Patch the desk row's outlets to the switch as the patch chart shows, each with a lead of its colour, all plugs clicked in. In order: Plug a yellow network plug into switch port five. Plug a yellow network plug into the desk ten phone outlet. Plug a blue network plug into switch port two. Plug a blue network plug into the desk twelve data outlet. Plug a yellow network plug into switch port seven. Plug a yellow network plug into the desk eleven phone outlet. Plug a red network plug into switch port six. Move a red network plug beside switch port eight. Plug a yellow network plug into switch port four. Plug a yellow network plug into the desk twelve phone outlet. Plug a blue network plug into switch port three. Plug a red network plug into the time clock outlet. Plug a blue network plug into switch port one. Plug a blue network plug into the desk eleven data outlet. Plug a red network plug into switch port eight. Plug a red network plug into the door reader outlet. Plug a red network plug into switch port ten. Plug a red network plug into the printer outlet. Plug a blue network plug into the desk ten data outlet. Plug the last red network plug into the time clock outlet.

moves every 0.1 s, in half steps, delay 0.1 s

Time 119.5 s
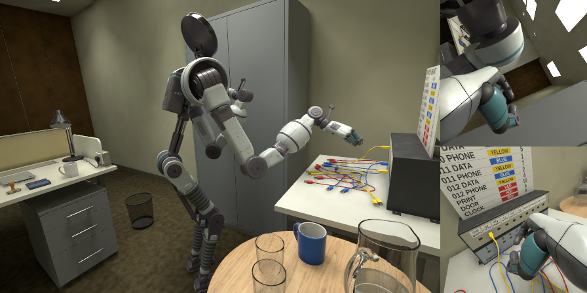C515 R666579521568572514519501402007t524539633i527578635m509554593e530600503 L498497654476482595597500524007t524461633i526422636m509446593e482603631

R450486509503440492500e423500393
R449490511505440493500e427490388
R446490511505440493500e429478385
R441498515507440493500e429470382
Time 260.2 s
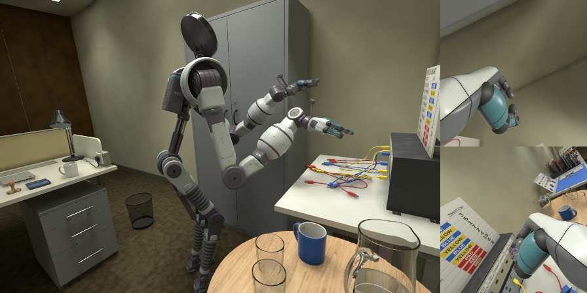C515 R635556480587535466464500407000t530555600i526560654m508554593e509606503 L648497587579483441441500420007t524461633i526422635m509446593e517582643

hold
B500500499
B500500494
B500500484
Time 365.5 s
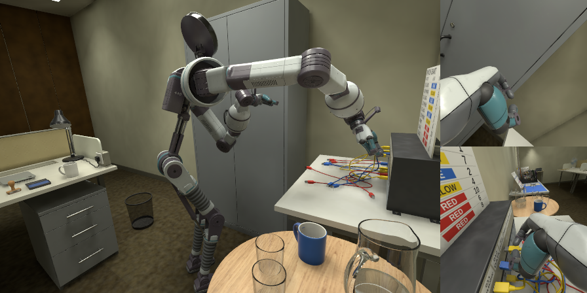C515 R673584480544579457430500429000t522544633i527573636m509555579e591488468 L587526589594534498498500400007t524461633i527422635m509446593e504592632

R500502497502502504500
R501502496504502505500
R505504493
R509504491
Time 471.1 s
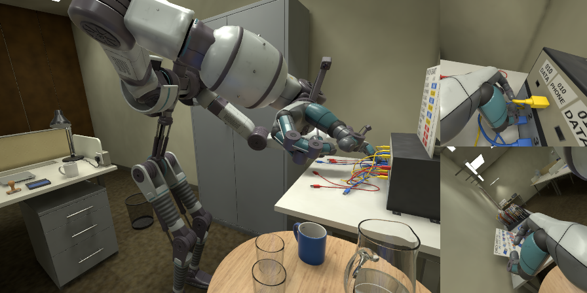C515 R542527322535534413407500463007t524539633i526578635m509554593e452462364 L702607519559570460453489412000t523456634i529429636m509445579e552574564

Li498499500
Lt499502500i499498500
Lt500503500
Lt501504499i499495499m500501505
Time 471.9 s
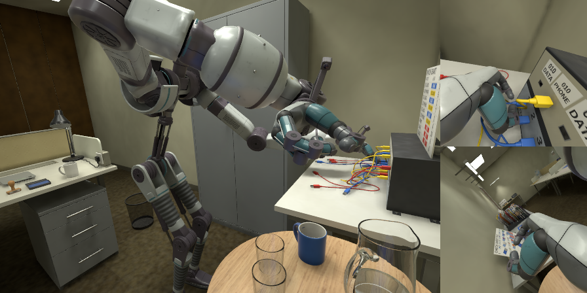C515 R542526322535534413407500463007t524539633i526578635m509554593e452461364 L701607520559571460454489412005t523460633i526424635m509446588e550575565

L450492541i500501500e461540549
L427480549m500500502e445550564
L413466544500504500500t501502500i500499500e439552570
L407452525500510500500e441544566
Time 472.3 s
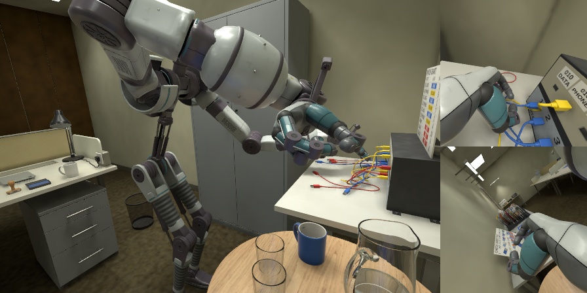C515 R542526322535534413407500463007t524539633i526578635m509554593e452462364 L688604529559571460454489412004t524459633i526424635m509446593e539585577

L409438505501518498500e448532564
L413434488501524498500e456522560
L418444477501532498500e463516560
L425456467500542497500e470508567
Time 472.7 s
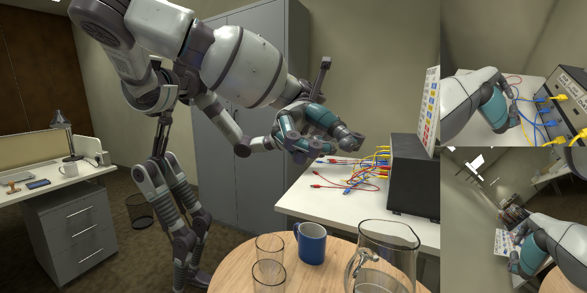C515 R542526322535534413407500463007t524539633i526578635m509554593e452461364 L668591529554570453442490419007t524461634i526423635m509446593e529591591

L435470460500548497500e478500570
L448482456499552494500e488490572
L457490453499556494500
L464496453498556496500
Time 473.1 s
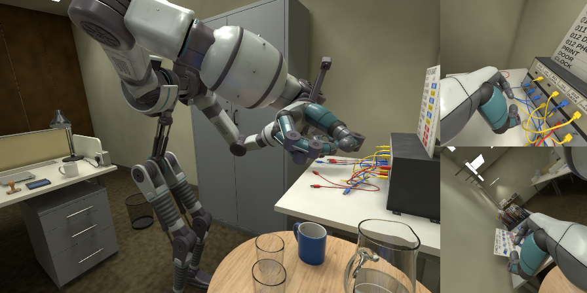C515 R542526322535534413407500463007t524539633i526578635m509554593e452462364 L654586520536569437417493445007t525461634i526423635m509446593e526590605

L468500451497556498500
L469504447495556497500
L469500447495554497500
L470500445495554497500
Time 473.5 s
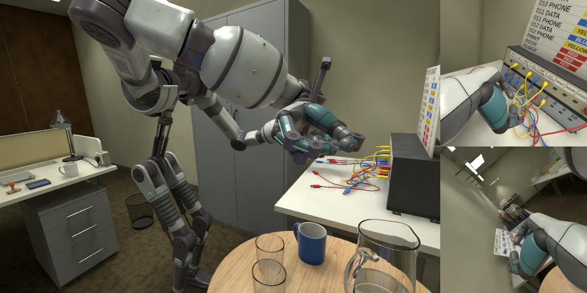C515 R542526322535534413407500463007t524539633i526578635m509554593e452462364 L645586508510567427402495482007t525461634i526423635m509446593e531583616

L473500447495556497500
L475502448495556497500
L479506446495554497500
L481512443496554499500
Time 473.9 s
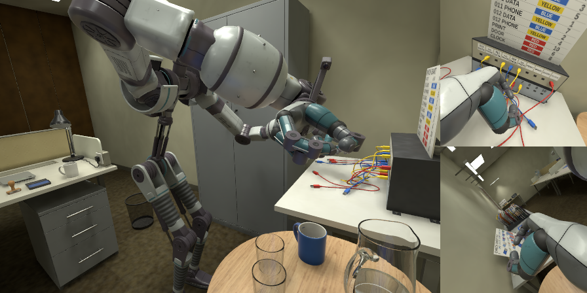C515 R542526322535534413407500463007t524539633i526578635m509554593e452462364 L638586496482566427403498523007t525461634i526423635m509446593e540574617

L485522438496552499500
L489536432496548499500
L494558428497544500500
L502574431498536499500
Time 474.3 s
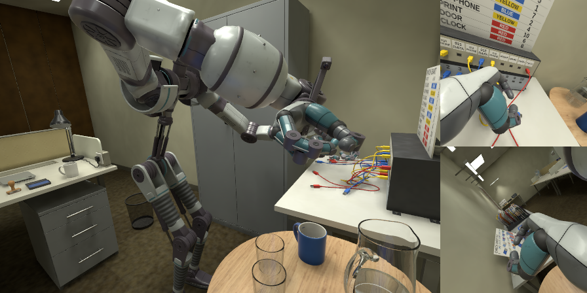C515 R542526322535534413407500463007t524539633i526578635m509554593e452462364 L633593482456564437418500557007t525461634i526423635m509446593e549573601

L507582444500524500500
L509580462500512500500
L509568480501506498500
L506552492
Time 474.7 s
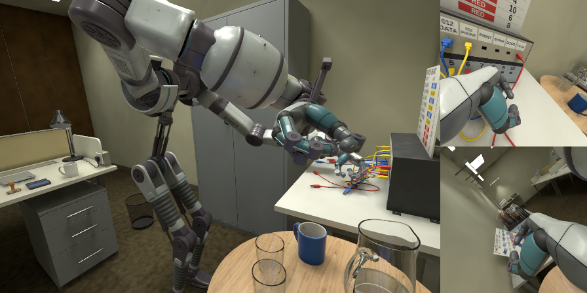C515 R542527322535534413407500463007t524539633i526578635m509554593e452462364 L634610472446563445429500570007t525461634i526423635m509446593e552573584

L504532498
hold
Li500499500
L500502500
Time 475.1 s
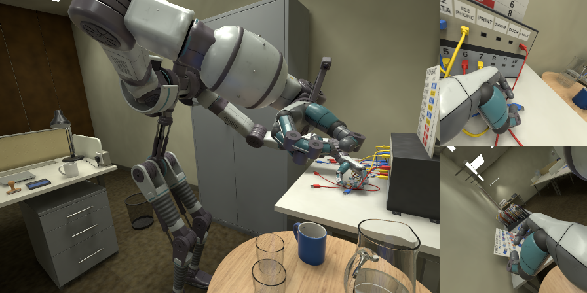C515 R542526322535534413407500463007t524539633i526578635m509554593e452462364 L634616471446564445429500570007t525461633i526423635m509446593e552573582

hold
Li499500500
L501506496502506501500
L502516487502522501500
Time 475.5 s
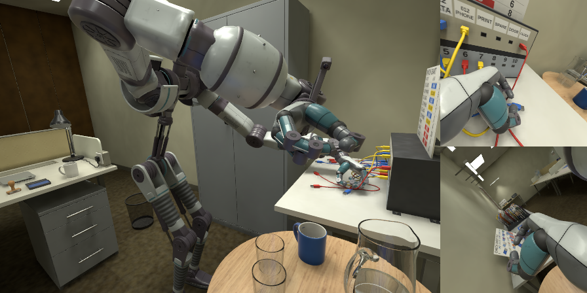C515 R542526322535534413407500463007t524539633i526578635m509554593e452462364 L634616471446564446429500571007t525462633i526422635m509446593e553573581

L499520480500526500500
L494522484
L491520491502504501500i500501500
L494514498
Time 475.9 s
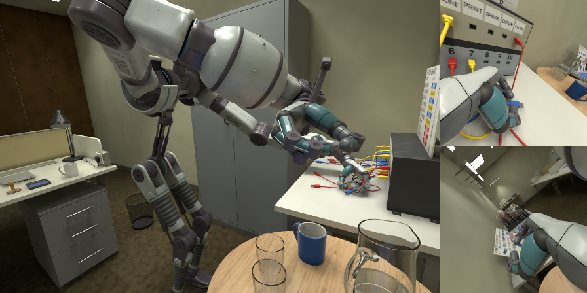C515 R542527322535534413407500463007t524539633i526578635m509554593e452462364 L633620468439564453439500579007t525462633i526422635m509446593e557569571

L494512501t500499500
Lt499495500i500505500
Lt500495500i499500500
Lt500496500i500499500
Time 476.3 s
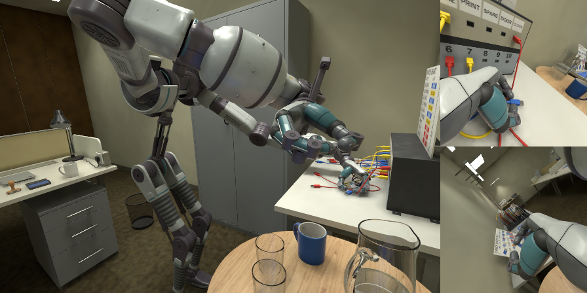C515 R542526322535534413407500463007t524539633i526578635m509554593e452462364 L633620468439564453439501579004t524459633i526423635m509446593e557569571

Lt500497500i500499500
L497510500502500501500
Lt500497500i500499501
Lt500497500
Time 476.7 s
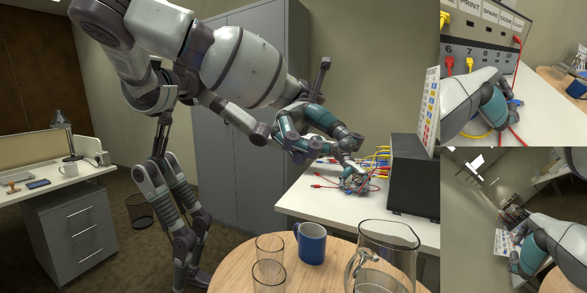C515 R542526322535534413407500463007t524539633i526578635m509554593e452462364 L633620468440565453439501580001t524455634i527422635m509446593e557569571

Lt500497500
Lt500499499i499502500
Lt501492495i501509496m500500497
Lt502485491i502516493m500500496
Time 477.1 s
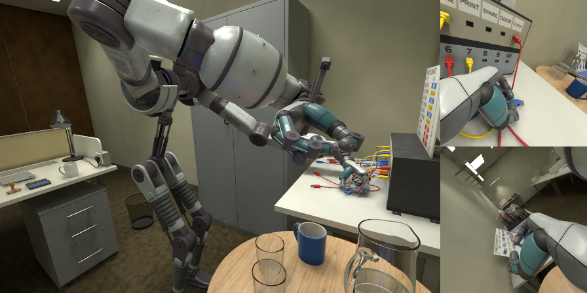C515 R542526322535534413407500463007t524539633i526578635m509554593e452462364 L633620468440565453439501579000t524453633i527422635m509446592e557569571

Lt502483490i503518491m500500496
Lm500500496
Lm500500496
Lm500500496
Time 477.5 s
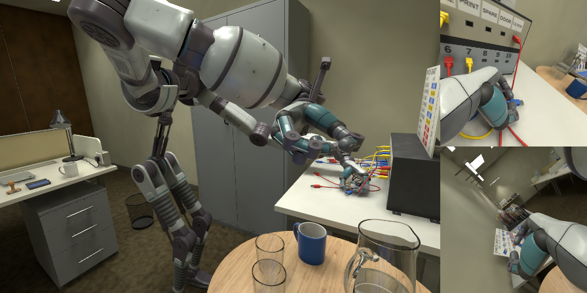C515 R542526322535534413407500463007t524539633i526578635m509554593e452462364 L633620468439564453439501580000t524453633i526423635m509445588e557569571

Lm500500496
L500502500500500500500
Lm500500496
Lt503482489
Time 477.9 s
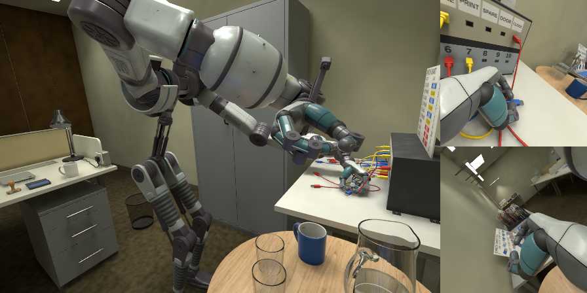C515 R542526322535534413407500463007t524539633i526578635m509554593e452462364 L633620468440565453440501580000t524453633i526423635m509445583e557569571

L500504500i504518491m500500497
L500500500500500500500
hold
hold
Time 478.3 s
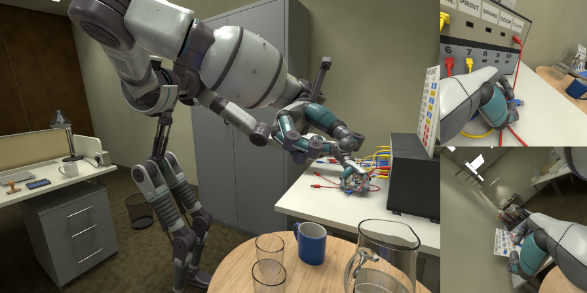C515 R542526322535534413407500463007t524539633i526578635m509554593e452462364 L633620468440565453440502580000t524452633i530424635m509445580e556569571

Lt503482489i500518490m500499499
hold
Lt502484490i500517491m500500501
Lt502493495i501510495m500501506
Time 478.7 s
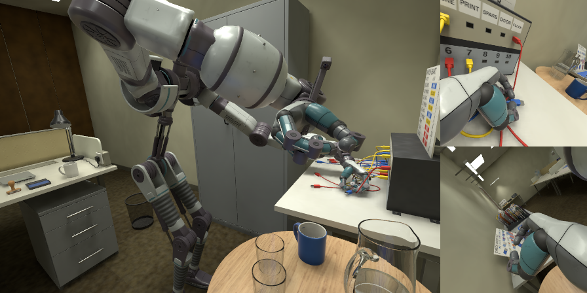C515 R542526322535534413407500463007t524539633i526578635m509554593e452461364 L633620468440565453440502580000t523452633i528424635m509444579e557569571

Lt501505499i499502499m500502510
Lt501509500i499498500m500500507
Lt501509501m500499508
Lt500505501i498497501m500500505
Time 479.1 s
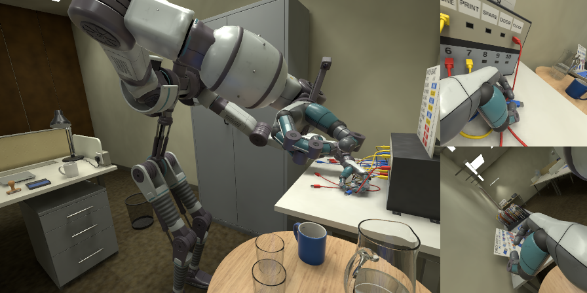C515 R542526322535534413407500463007t524539633i526578635m509554593e452462364 L633620468440564453440502580004t524459633i527423635m509446588e557569571

hold
hold
Lm500500501
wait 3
L496512495502496504500i499501501
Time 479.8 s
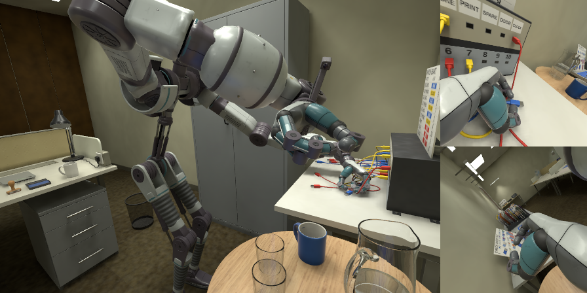C515 R542526322535534413407500463007t524539633i526578635m509554593e452462364 L633620468440565453440502580008t524462633i526421635m509446593e557569571

L492522490505492506500
L492522490m499499501
L493522495t500498500i500502500
Lt500495500i500501500m500500502
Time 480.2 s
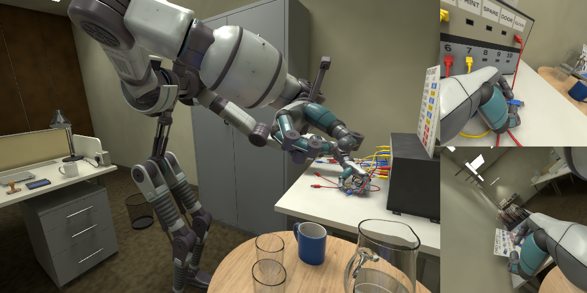C515 R542526322535534413407500463007t524539633i526578635m509554593e452461365 L633621467441565452437500577007t524461633i526423635m508446591e556570571

Lm500500502
Lt500496500i500499500
Lt500497500
Lt500502500i500500501
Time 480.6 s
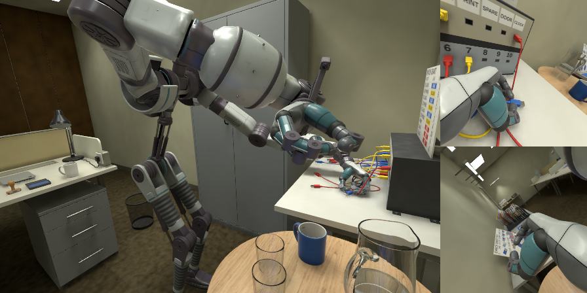C515 R542526322535534413407500463007t524539633i526578635m509554593e452462364 L633621467441565452437500577002t524457634i527424634m508446591e556570571

Lt501495497i501507498m500499500
Lt502487493i502514494m500500497
Lt503481490i503518491m500500496
Lm500500496
